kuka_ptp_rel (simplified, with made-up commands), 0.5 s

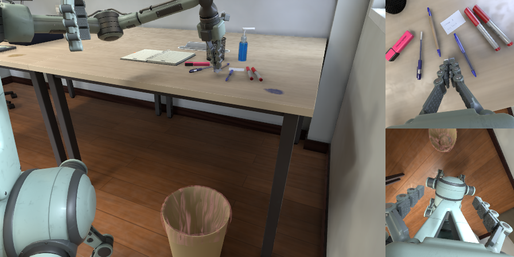R joints 131 17 -92 113 -50 85 -87, 331 42 949, 0 0 -100, 0 -100 0, 116. L joints 79 37 -59 63 52 -97 61, 740 374 797, 25 24 -94, 70 -71 1, 2. Torso joints 228. Camera 441 -592 1062, 18 86 -47, 98 -21 -1

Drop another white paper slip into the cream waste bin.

L: PTP_REL {A1 2.11, A2 -0.21, A3 0.78, A4 1.45, A5 0.31, A6 -3.76, A7 0.42}
L: GRIP(5.6)
